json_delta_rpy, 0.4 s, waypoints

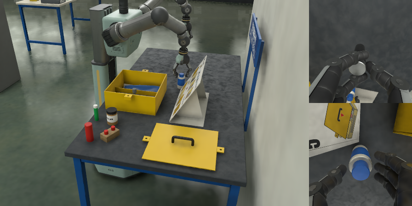R 477 -41 102, -1 -1 -100, -98 -19 1, 50, tips 0 -35 145, 23 33 147, 0 33 147, -23 33 147. L 428 255 238, 1 -1 -100, 96 27 1, 24, tips 0 17 144, 23 6 142, 0 -25 147, -23 8 142. Base. Camera 829 -1844 912, -25 83 -49, 96 29 1

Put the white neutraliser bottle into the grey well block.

{"right": {"position": {"x": -0.8, "y": 0.2, "z": 0.0}, "grip": 0.32, "thumb": {"thumb_x": 0.0, "thumb_y": 5.0, "thumb_z": 0.0}, "index": {"index_x": 0.0, "index_y": -5.0, "index_z": 0.0}, "middle": {"middle_x": 0.0, "middle_y": -5.0, "middle_z": 0.0}, "ring": {"ring_x": 0.0, "ring_y": -5.0, "ring_z": 0.0}}, "left": {"position": {"x": -0.2, "y": -0.1, "z": 0.4}, "grip": 0.07, "thumb": {"thumb_x": 0.0, "thumb_y": -12.4, "thumb_z": -5.2}, "index": {"index_x": 0.0, "index_y": -0.3, "index_z": 0.0}, "middle": {"middle_x": 0.0, "middle_y": 21.3, "middle_z": -7.6}, "ring": {"ring_x": 0.0, "ring_y": -0.3, "ring_z": 0.0}}}
